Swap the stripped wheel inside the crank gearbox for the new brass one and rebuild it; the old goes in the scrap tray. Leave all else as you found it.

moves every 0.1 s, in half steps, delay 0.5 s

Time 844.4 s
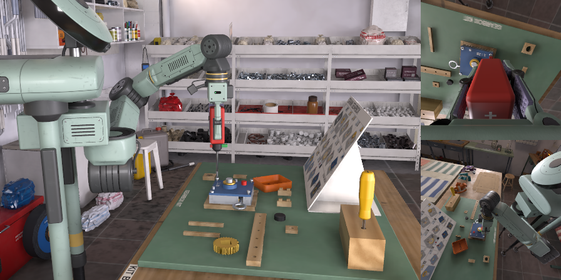C514 R506569585500600500495500600042e435548624

R488500424e532484489
R491508444
R495516464
R498524482
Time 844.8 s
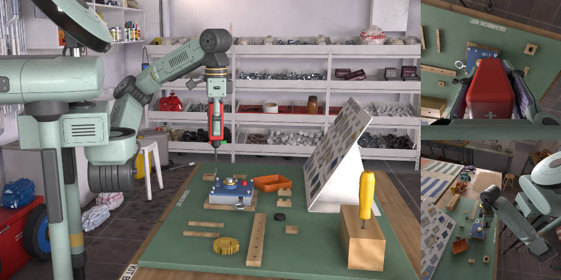C514 R505565580500600500495500600042e439546623

R500524496
R500522500
R500518500
hold
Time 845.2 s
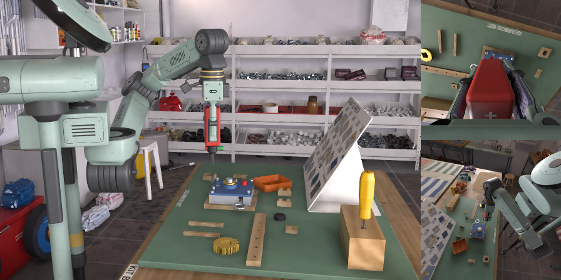C514 R502566562500600501495499600042e446543621

hold
hold
hold
hold
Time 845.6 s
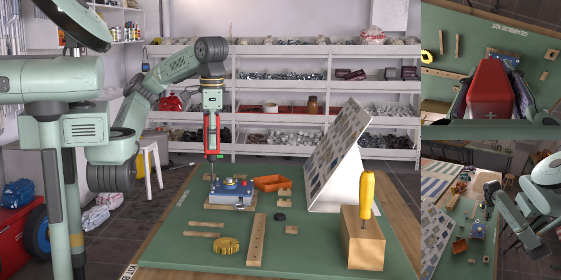C514 R502571560500600500495500600042e446545622

hold
hold
R500512502
hold
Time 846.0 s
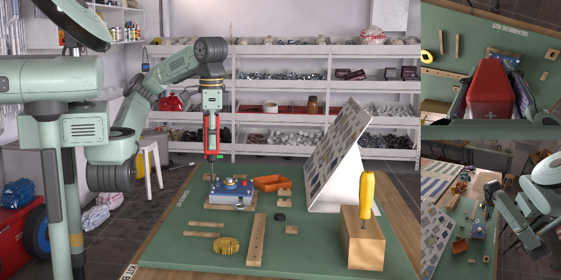C514 R502571559500600500495500600042e447545622

R500512502
R500510500
hold
hold
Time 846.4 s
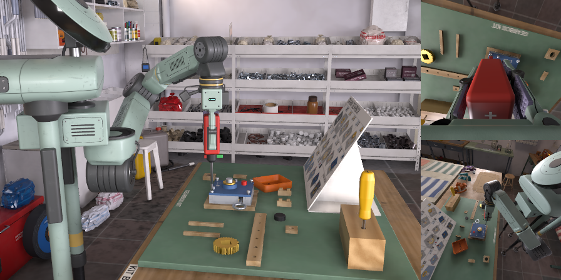C514 R502570559500600500495500600042e447545622

hold
hold
R500510502
hold
